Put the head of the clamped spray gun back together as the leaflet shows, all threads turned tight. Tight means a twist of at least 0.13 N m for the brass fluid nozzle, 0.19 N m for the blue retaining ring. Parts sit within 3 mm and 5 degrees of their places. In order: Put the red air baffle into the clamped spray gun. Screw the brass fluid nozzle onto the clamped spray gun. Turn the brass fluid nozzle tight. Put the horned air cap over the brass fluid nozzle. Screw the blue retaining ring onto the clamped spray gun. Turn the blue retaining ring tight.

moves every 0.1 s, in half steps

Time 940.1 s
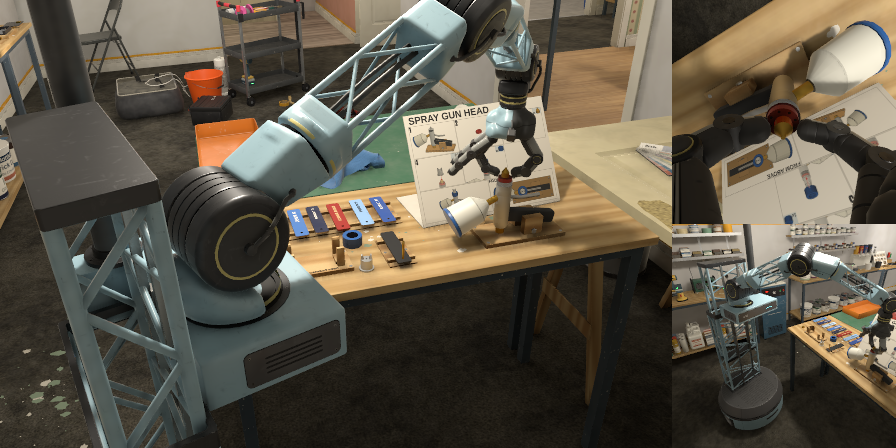C530 R601666590500600500402500520024t500475657i530624657m500523660r470624657e549552497

R500500500500402500500
R500500500500406500500
R500500500502434500500
R500498498502470500500
hold
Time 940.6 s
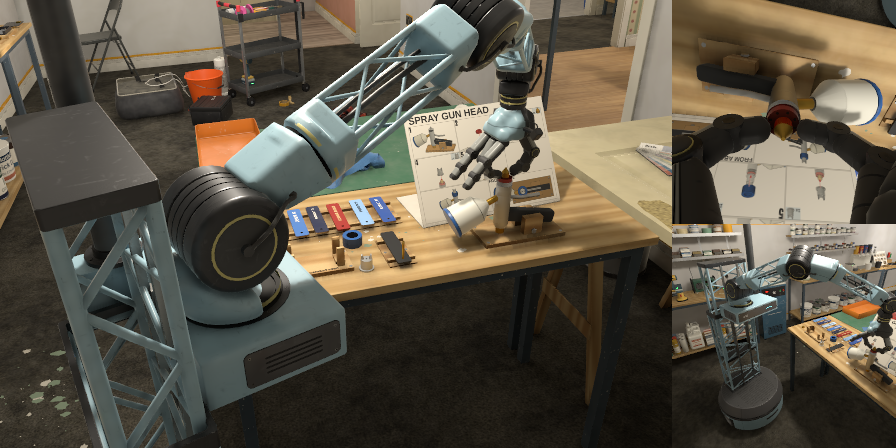C530 R601666590500600500406500465024t500475657i530624657m500523660r470624657e553554493

hold
hold
Rt500502501m500497500
R498500502498502502500t500505501m500495500
R498500502498504502500
Rt500504500m500495500
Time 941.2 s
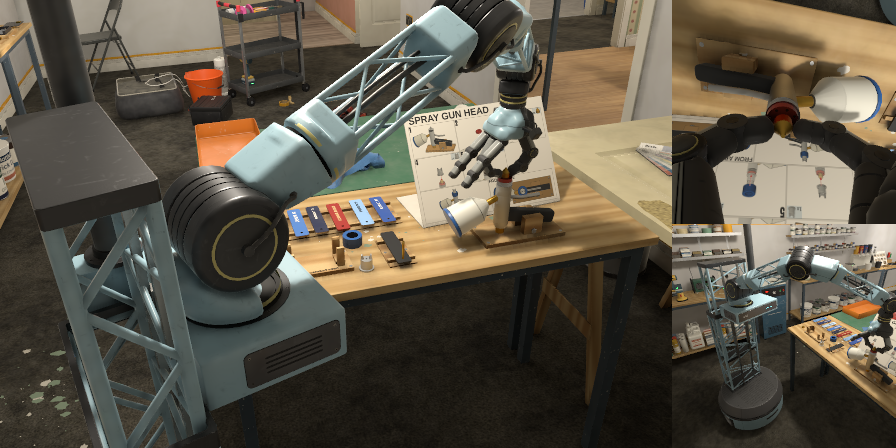C530 R601666590499600500406499467016t500479658i530624657m500518660r470624657e553555494

R500500498500504500500t500499500m500495500
Rm500498500
R500500498500504500500t500501498i500499501m500498498r500499501
R502500498500508500500t500504498i500496504m500496497r500495505
R502500500500540498500t500505497i500493506m500494496r500493506
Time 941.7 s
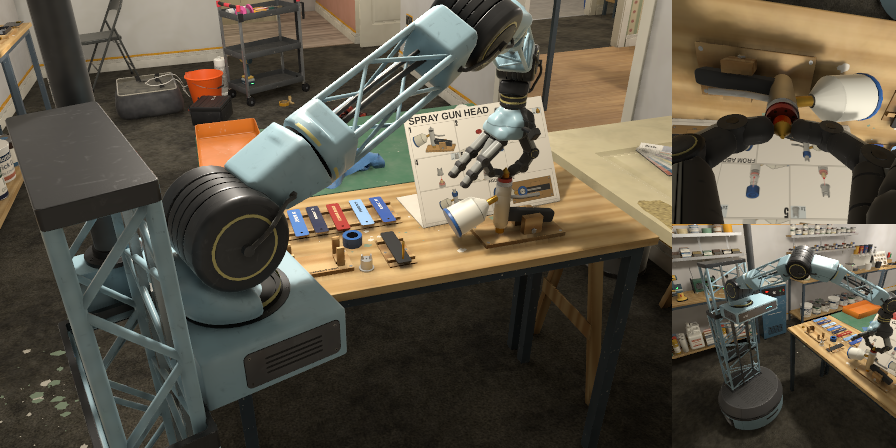C530 R601666590499600500404499472014t500479657i530623658m500516660r470623659e553555494

R500500500500574498500i500492506r500493506
R500498500498594500500t500505498i500492506m500493497r500490507
R500498500498596500500i500492506r500493505
R500500500498596500500i500492505r500495504e482490515
R500500500500596498500i500492505r500499500
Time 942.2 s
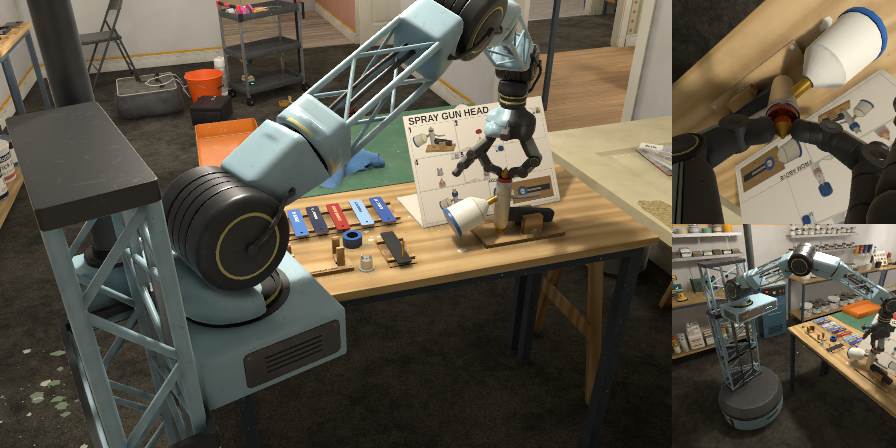C530 R601666590500600500413500550013t500480657i530610668m500516659r470607671e548552498

R500500500500598500500i500492505r500501499
R500500500500598500500i500492505m500493497
R500500500498598500500i500492505r500495503
R500500500498596500500i500491504
R500500500498596500500i500492504
